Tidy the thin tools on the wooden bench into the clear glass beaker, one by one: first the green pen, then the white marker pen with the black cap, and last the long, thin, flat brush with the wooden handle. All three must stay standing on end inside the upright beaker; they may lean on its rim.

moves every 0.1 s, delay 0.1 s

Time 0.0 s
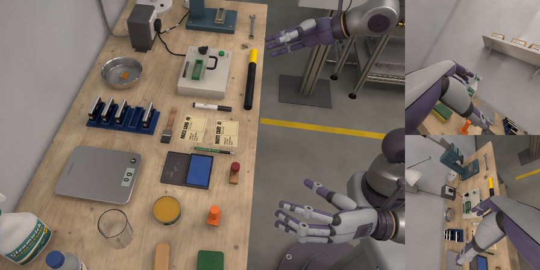C554 R546640424406527481503564576106t516488636i528615637m505616638r482616634 L548655319423521560562540567105t517512636i528385637m506384638r482384634

hold
Rm500498500
Rm500480500r501490502
Rm500458495r504459498
Rm500436476r506431479
Rm500441461r505431459
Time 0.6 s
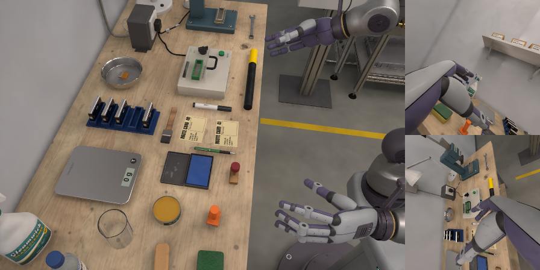C554 R546640424406527481503564576090t516488636i528615637m505574633r486576632 L548655319423521560562540567105t517512636i528385637m506384638r482384634

Rr503457464
Rr501482473
Rm500496494r500494486
Ri500499500r500497492
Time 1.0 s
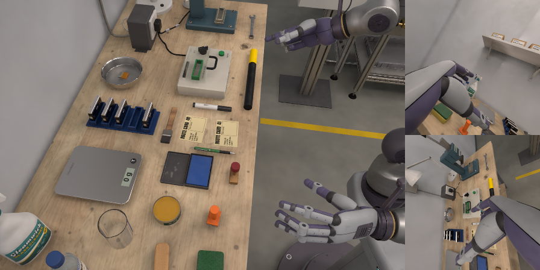C554 R546640424406527481503564576072t517488636i528615637m505538600r489533594 L548655319423521560562540567105t517512636i528385637m505384638r482384634

R498503498504497499500t500506501i499494501
R495507495511493497500t500511501i499488501
R492510492517490495500t500512501i499486501
R491512491521487494500t500512500i499488500
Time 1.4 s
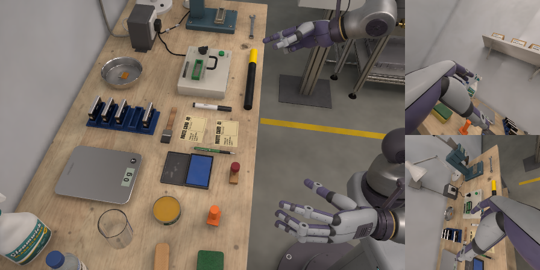C554 R545643422409534477498552585056t517498637i527603639m505536599r489531588 L548655319423521560562540567105t517512636i528385637m506384638r482384634

R490514490523485494500t500510499i499490497
R489515490523485494500t500510493i499490490
R489514490523485494500t500511485i499488481
R489514489523485494500t500513481i499488479
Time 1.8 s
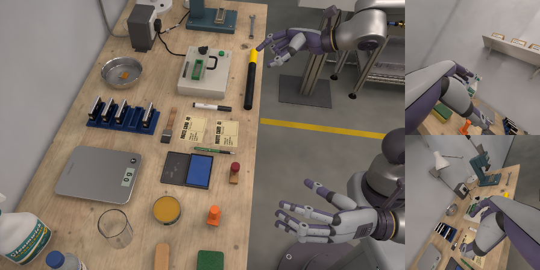C554 R540650417419551471479521596034t517512631i526589629m506536599r489531588 L548655319423521560562540567105t517512636i528385637m505384638r482384634

R490514489523485495500t500511485i499489485
R489515489523485496500t500511490i499490493
R489515489523484496500t500509494i499492498
R489515488523484496500t500505498i500498498m500500499r500500499
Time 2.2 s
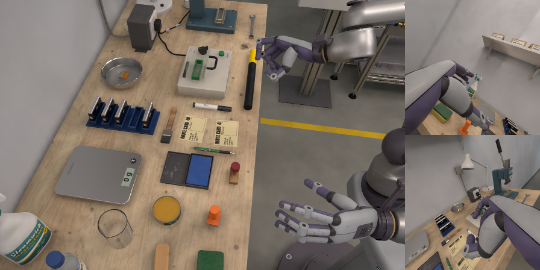C554 R537656413428564473460493591016t517525615i525577615m505536599r489531588 L548655319423521560562540567105t517512636i528385637m506384638r482384634

R490515488523484496500t501510496i500492495m500498495r500499496
R490516489522484496500t500501500i500499500m500499500r500500499
R490517489522484497500t500506498i499493498m500499498r500499498
R489517488522483497500t499497501i500502503m500501503r500501502
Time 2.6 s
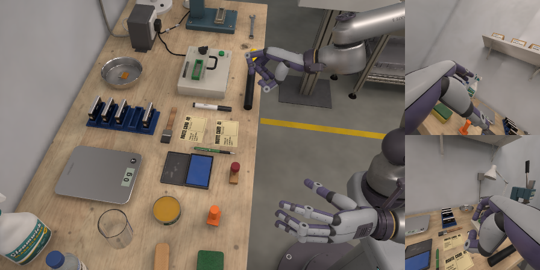C554 R532665408439577483436465568005t518532613i525571613m505535597r489530586 L548655319423521560562540567105t517512636i528385637m505384638r482384634

R489516488522483497500
R490517488522484497500
R490517488522483497500r500500501
R490518487522482497500
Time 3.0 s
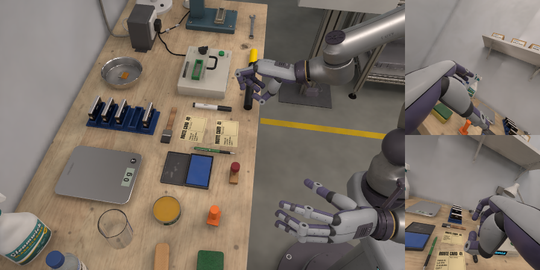C554 R528672403446584495420451533008t517530613i525573614m505536599r489531588 L548655319422521560562540567105t517512636i528385637m506384638r482384634

R491518487521482498500
R490518487521482498500
R490519488521482497500
R490520488521482498500
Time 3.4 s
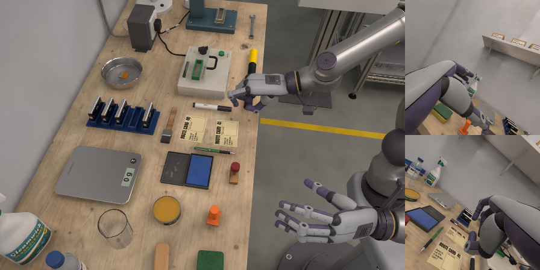C554 R523681398449586508414450493008t517530613i525573614m505536599r489531588 L548655319422521560562540567105t517512636i528385637m506384638r482384634

R491520487520481498500
R491520487520480498500
R490521488520480498500
R490522487520480498500
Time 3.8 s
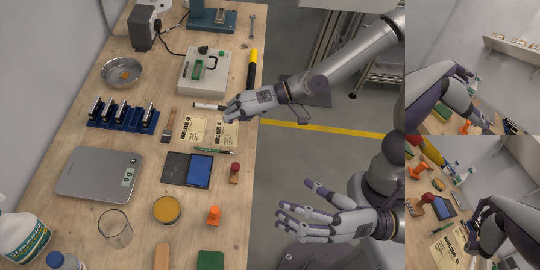C554 R520688393448584518419459458008t517530613i525573614m505536599r489531588 L548655319422521560562540567105t517512636i528385637m506384638r482384634

R491523487519480498500
R491523487519480498500
R492522488517481499500
R493519489514483499500
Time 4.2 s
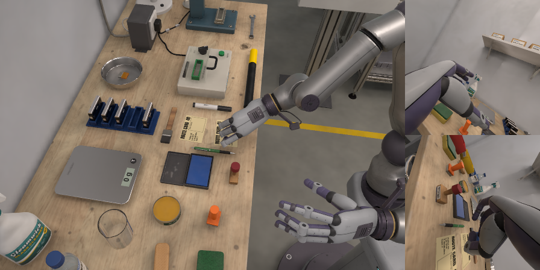C554 R515698388444579526436479426008t517530613i525573614m506536599r489531588 L548655319422521560562540567105t517512636i528385637m505384638r482384634

R496513492509489499500
R498505497503495500500
hold
R500500500500500500500
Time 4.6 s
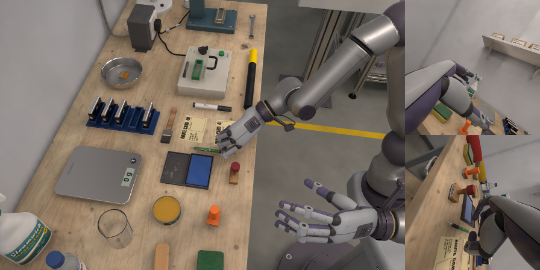C554 R514703385441577526447488416008t517530613i525573614m506536599r489531588 L548655319423521560562540567105t517512636i528385637m505384638r482384634

hold
hold
hold
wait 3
R501510500
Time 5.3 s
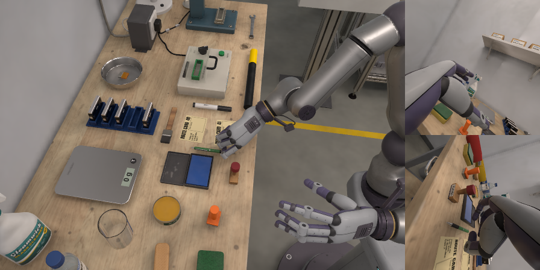C554 R514703385441577526447488416008t517530613i525573614m505536599r489531588 L548655319423521560562540567105t517512636i528385637m506384638r482384634

R502519499
R502521499
R502518500
R501515500
